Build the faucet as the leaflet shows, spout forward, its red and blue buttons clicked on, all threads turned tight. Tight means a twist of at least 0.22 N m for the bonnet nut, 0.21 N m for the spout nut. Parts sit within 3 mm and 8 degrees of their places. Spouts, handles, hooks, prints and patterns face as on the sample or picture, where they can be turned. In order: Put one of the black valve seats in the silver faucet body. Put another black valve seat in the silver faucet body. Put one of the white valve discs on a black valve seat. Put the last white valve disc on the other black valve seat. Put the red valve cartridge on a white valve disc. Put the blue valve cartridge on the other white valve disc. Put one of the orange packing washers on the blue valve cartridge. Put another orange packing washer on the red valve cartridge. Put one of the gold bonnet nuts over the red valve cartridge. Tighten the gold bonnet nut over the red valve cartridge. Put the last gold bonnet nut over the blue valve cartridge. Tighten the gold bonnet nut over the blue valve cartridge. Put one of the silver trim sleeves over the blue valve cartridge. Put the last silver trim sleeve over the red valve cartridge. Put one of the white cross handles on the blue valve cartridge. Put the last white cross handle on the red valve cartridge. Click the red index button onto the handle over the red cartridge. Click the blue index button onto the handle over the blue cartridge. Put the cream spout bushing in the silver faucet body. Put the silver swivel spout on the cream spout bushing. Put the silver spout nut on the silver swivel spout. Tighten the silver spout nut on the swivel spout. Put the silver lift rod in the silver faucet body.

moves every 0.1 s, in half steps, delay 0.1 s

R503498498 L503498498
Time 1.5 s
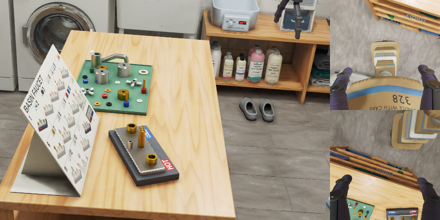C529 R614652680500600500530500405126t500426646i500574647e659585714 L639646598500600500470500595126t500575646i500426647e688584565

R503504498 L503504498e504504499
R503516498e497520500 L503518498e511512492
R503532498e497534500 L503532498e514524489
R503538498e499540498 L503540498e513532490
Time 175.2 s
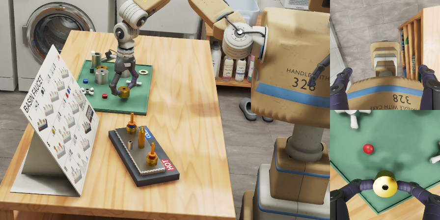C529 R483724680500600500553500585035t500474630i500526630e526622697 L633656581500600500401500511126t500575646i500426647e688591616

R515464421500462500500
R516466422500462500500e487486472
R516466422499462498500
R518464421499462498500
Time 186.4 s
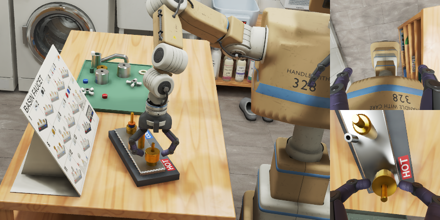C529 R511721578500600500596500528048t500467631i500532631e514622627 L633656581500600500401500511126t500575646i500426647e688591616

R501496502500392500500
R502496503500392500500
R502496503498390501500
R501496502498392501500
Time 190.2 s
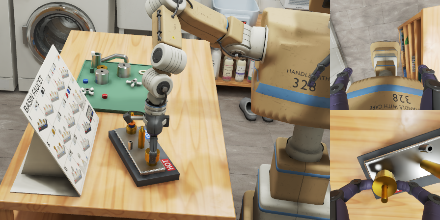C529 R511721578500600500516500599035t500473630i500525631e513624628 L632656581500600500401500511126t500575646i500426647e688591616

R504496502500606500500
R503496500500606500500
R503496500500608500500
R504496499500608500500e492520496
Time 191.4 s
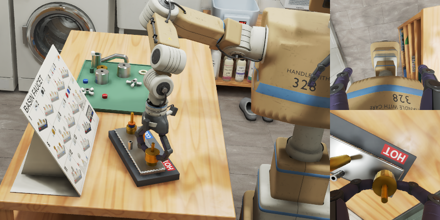C529 R511721578500600500549501413035t500473630i500525631e509632628 L633656581500600500401500511126t500575646i500426647e688591616

R500496500498608501500e503494498
R500496500499608498500
R500496500499608498500
R500496500500606500500
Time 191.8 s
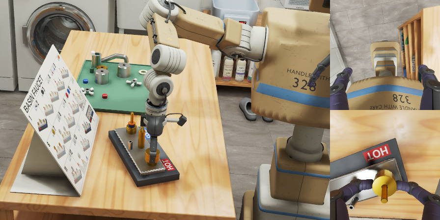C529 R511721578500600500472500404035t500473630i500525631e509632629 L633656581500600500401500511126t500575646i500426647e688591616

R501496502498598501500
R501496502498564501500
R501496502500522500500
R501496502500504500500
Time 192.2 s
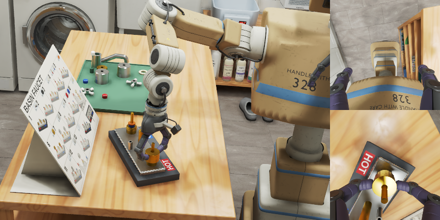C529 R511721578500600500431500427035t500473630i500525631e508633629 L633656581500600500401500511126t500575646i500426647e688591616

hold
hold
R501496502500498500500t500507497i500490496
R501496502500494500500t500502499i500496499
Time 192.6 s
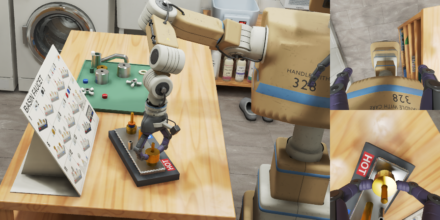C529 R511721578500600500431500427035t500473630i500525631e508633629 L633656581500600500401500511126t500575646i500426647e688591616

R501496502500492500500t500499500i500501500
R501496502500490500500t500497500i500503500
R501496502500482500500t500495500i500505500
R502496503498470501500t500494502i500507501
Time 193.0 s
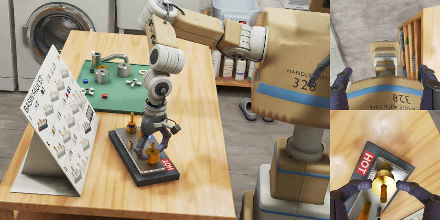C529 R510721578500600500440500420044t500468631i500528631e508633629 L632656581500600500401500511126t500575646i500426647e688591616

R504496502498440501500t500496501i500505500
R504498502501410502500t500499500i500503500
R504496502501398502500t500501499
R504496502500394500500
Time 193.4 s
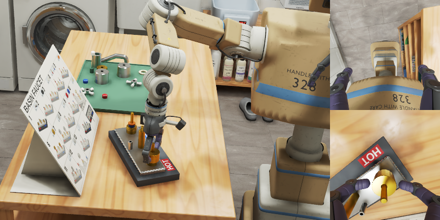C529 R511721578499600500491500400050t500466631i500532631e509631628 L633656581500600500401500511126t500575646i500426647e688591616

R502496503500394500500
R502496503500396500500t500501500
R504496502500392500500
R504496502500394500500
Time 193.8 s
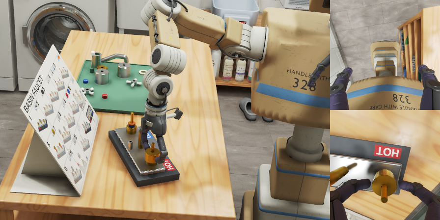C529 R511721578500600500572500431049t500467631i500532631e511628628 L633656581500600500401500511126t500575646i500426647e688591616

R502496503500394500500
R502496503500394500500e506492495
R502496503500394500500
R502498503501392502500
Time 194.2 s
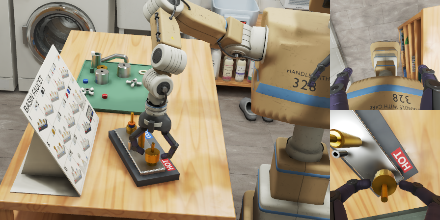C529 R511721578500600500600500493048t500467631i500532631e512625628 L633656581500600500401500511126t500575646i500426647e688591616

R502496503498394501500
R502496503498396501500
R502496503500396500500
R501496502501392502500
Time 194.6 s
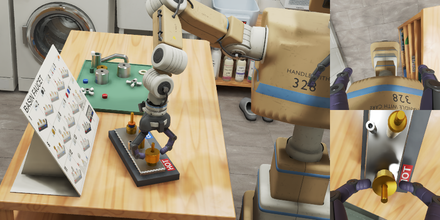C529 R511721578500600500569500572048t500467631i500532631e514622627 L633656581500600500401500511126t500575646i500426647e688591616

R501496502500394500500
R501496502500394500500
R500496503500392500500
R501496504500394500500
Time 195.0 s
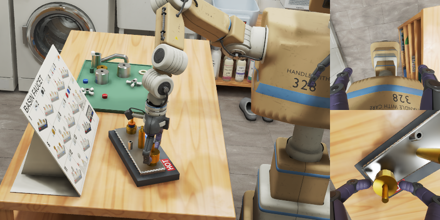C529 R511721578500600500506500600048t500467631i500532631e518618625 L633656581500600500401500511126t500575646i500426647e688591616

R502496503498394501500e500502497
R501496502498394501500
R501498502500394500500e498506497
R501498502500394500500
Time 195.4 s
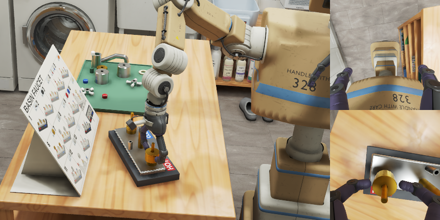C529 R511721578500600500433500574048t500467631i500532631e518618625 L633656581500600500401500511126t500575646i500426647e688591616

R501498502500396500500e498506497
R501496502500394500500
R501496502500392500500
R503496500500402500500
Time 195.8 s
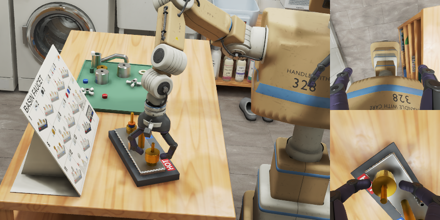C529 R510721578500600500400500505048t500467631i500532631e519617624 L632656581500600500401500511126t500575646i500426647e688591616

R504496502500440500500e505498494
R504496502498476501500
hold
R501496502
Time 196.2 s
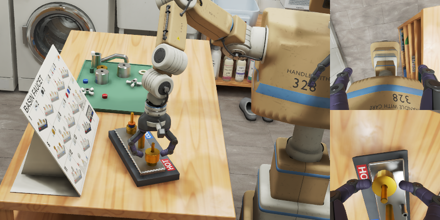C529 R511721578500600500403500478048t500467631i500532631e520616624 L632656581500600500401500511126t500575646i500426647e688591616

R501496502500502500500t500504499i500495499
hold
R504496502500504500500
R502496503500508500500t500497501i500495500
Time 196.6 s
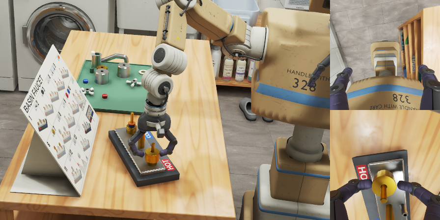C529 R511721578500600500402500479041t500470630i500528630e520616624 L633656581500600500401500511126t500575646i500426647e688591616

R501496502500510500500i500495500
R501496502500516500500i500495500
R504498502500530500500t500501499i500498499
R504498502500560500500t500505498i500494497
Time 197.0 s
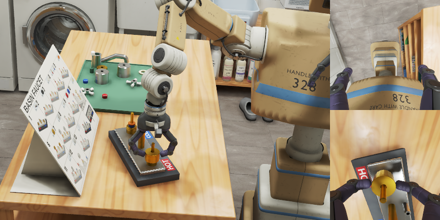C529 R510721578500600500400500499041t500468631i500525631e519617624 L632656581500600500401500511126t500575646i500426647e688591616

R504496505500590500500t500508497i500489495
R504496505500602500500t500507498i500489495
R504496502500606500500t500508497i500486495
R504496502500606500500
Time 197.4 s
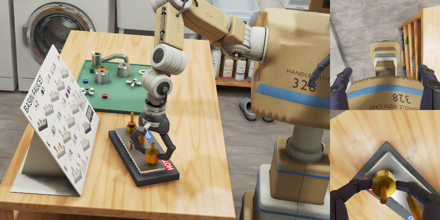C529 R510721578500600500426500568035t500472630i500524630e516619626 L632656581500600500401500511126t500575646i500426647e688591616

R504496502500606500500
R506496501500606500500
R506496501498608501500
R504496499500608503500
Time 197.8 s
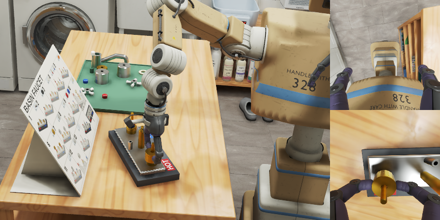C529 R511721579500600500497500600035t500472630i500524630e514623627 L632656581500600500401500511126t500575646i500426647e688591616

R504496499500608500500
R504496499500606500500
R504496499500608500500e488522501
R503496498500608500500
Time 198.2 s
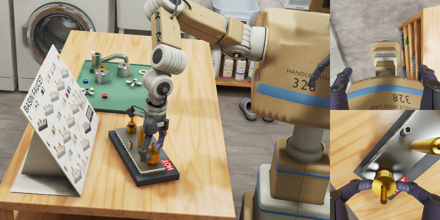C529 R511721579500600500561500579035t500472630i500524630e512626628 L633656581500600500401500511126t500575646i500426647e688591616

R503496498498606501500
R502496499498604501500
R502496499500606500500
R502496499500606500500
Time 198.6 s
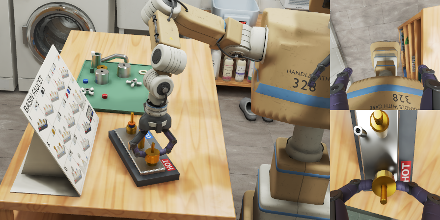C529 R511721578500600500599500512035t500472630i500524630e510629628 L633656581500600500401500511126t500575646i500426647e688591616

R500496497500606500500
R500496497498606501500
R500496500498606501500
R500496500500608500500
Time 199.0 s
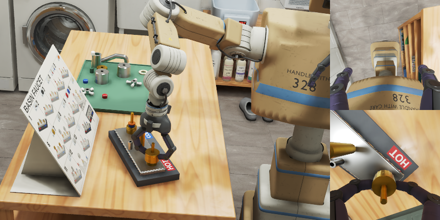C529 R511721578500600500578500438035t500472630i500524630e509631629 L633656581500600500401500511126t500575646i500426647e687591616

R500496500500606500500
R500496500500606500500
R498496501500608500500e504494495
R498496501500606500500
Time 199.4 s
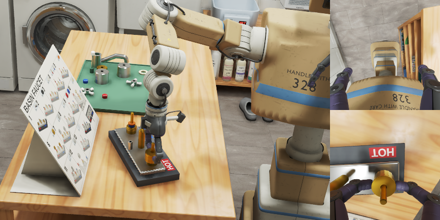C529 R511721578500600500501500400035t500472630i500523630e509632628 L633656581500600500401500511126t500575646i500426647e687591616

R500496503500608500500
R500496503500606500500
R500496503500600500500
R501496504498564501500
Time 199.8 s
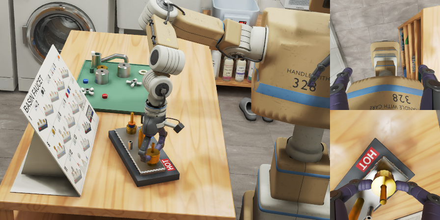C529 R511722578500600500438500421035t500472630i500523630e508633628 L632656581500600500401500511126t500575646i500426647e688591616

R502496503498524501500
hold
hold
R502496503500496500500t500506498i500490496
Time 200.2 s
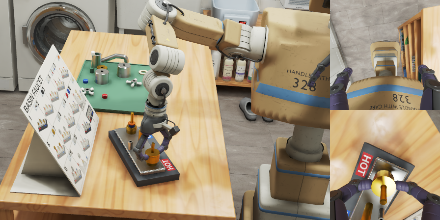C529 R511722578500600500430500428035t500472630i500523630e508633629 L632656581500600500401500511126t500575646i500426647e688591616

Rt500502500i500496499
R502496503500494500500t500499500i500501500
R502496503500490500500t500497500i500503500
R502496503500482500500t500495500i500504500
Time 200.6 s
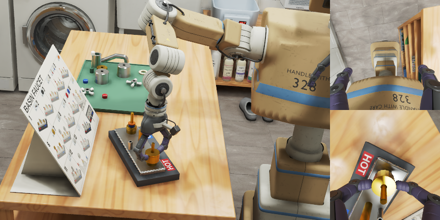C529 R510721578500600500434500425039t500470630i500525631e508633629 L633656581500600500401500511126t500575646i500426647e688591616

R504496502500470500500t500494503i500508501
R503496500500440500500t500498501
R503496500500410500500i500504501
R504496502500396500500t500502499i500501500
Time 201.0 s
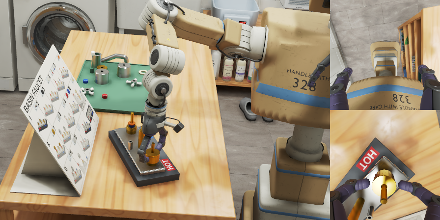C529 R511721578500600500470500404050t500466631i500532631e509632628 L633656581500600500401500511126t500575646i500426647e688591616

R504496502500392500500
R502496503500394500500
R502496503498394501500
R504498502498392501500
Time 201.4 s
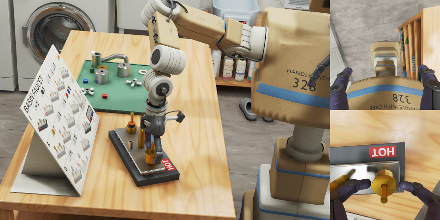C529 R511721578500600500547500412049t500467631i500532631e510629628 L633656581500600500401500511126t500575646i500426647e688591616

R502498503500392500500e505494494
R502496503501394502500
R502496503500396500500
R502496503500394500500
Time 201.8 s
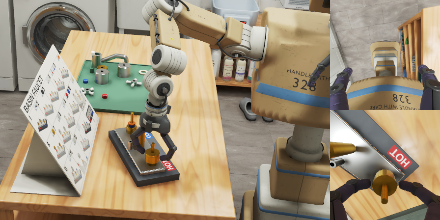C529 R511721578500600500596500471049t500467631i500532631e511626628 L633656581500600500401500511126t500575646i500426647e688591616

R502496503500392500500
R502496503500392500500
R502496503500392500500
R501496502498392501500
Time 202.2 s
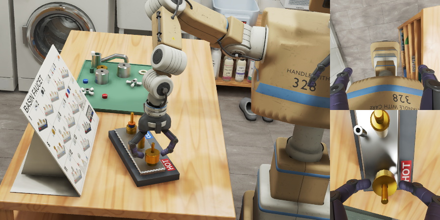C529 R511721578500600500582500558049t500467631i500532631e514623627 L633656581500600500401500511126t500575646i500426647e688591616

R501496502498396501500
R502496503500396500500
R502496503501394502500
R501496502498392501500
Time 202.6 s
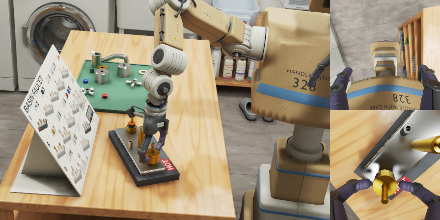C529 R511721578500600500517500599049t500467631i500532631e517619625 L633656581500600500401500511126t500575646i500426647e688591616

R501496502500402500500
R501496504500438500500
R502498503500476500500
hold
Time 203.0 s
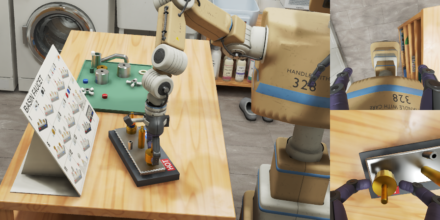C529 R511721578500600500479500598049t500467631i500532631e519617624 L633656581500600500401500511126t500575646i500426647e688591616

R501496502
Rt500504499i500495499
R501496502498504501500
R502496503500506500500
R504496502500506500500t500506500i500495500
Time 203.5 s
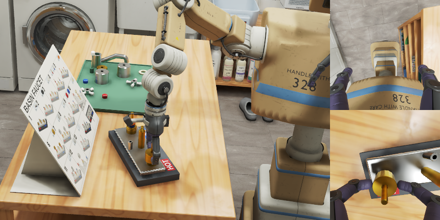C529 R511721578500600500481500598041t500471630i500528630e518617625 L633656581500600500401500511126t500575646i500426647e688591616

R503498500500510500500t500504500i500495500
R502498503500518500500t500501500i500499500
R502496503500530500500t500504498i500493497
R502498503500562500500t500509496i500487494
